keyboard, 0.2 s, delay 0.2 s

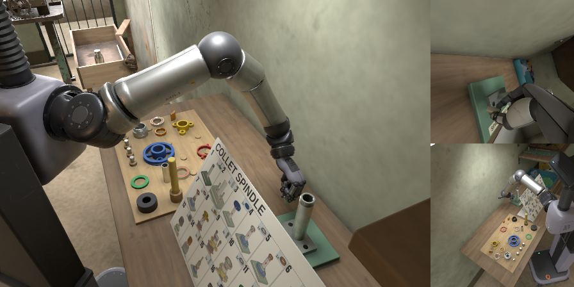R 191 648 573, -22 96 -19, 62 -1 -78, 1, tips 13 30 104, 13 51 105, 6 36 58, -9 35 52. Base. Camera 730, -1 62 78, 100 1 0

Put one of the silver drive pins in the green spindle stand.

> d2 f4 s13 k6 q7 j4 x1
